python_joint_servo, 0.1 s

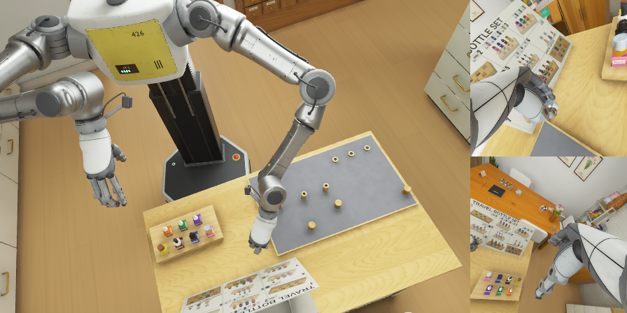R joints 99 42 -65 104 -109 94 -98, 562 11 548, 0 0 -100, 100 0 0, 104, tips 9 -10 133, 25 112 135, 7 113 135, -11 113 131. L joints 42 62 -84 94 22 -22 60, 614 315 87, 0 0 -100, -90 43 0, 16, tips 16 -33 134, 26 -64 136, 6 -65 135, -11 -45 62. Torso joints 879. Base. Camera 951 365 1253, -51 -9 -86, 5 99 -13
right.servo_j([1.731, 0.731, -1.139, 1.820, -1.904, 1.635, -1.717])
right.gripper.move(0.104)
right.move_thumb(0.009, -0.010, 0.133)
right.move_index(0.025, 0.112, 0.135)
right.move_middle(0.007, 0.113, 0.135)
right.move_ring(-0.011, 0.113, 0.131)
left.servo_j([0.726, 1.080, -1.473, 1.643, 0.379, -0.384, 1.041])
left.gripper.move(0.016)
left.move_thumb(0.016, -0.033, 0.134)
left.move_index(0.026, -0.064, 0.136)
left.move_middle(0.006, -0.065, 0.135)
left.move_ring(-0.011, -0.045, 0.062)
torso.move(0.879)
base.move(0.000, 0.000, 0.000)

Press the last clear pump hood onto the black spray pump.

left.servo_j([0.711, 1.036, -1.416, 1.764, 0.324, -0.576, 1.121])
left.gripper.move(0.001)
left.move_thumb(0.017, -0.047, 0.130)
left.move_index(0.024, -0.057, 0.133)
left.move_middle(0.007, -0.059, 0.132)
left.move_ring(-0.011, -0.045, 0.061)
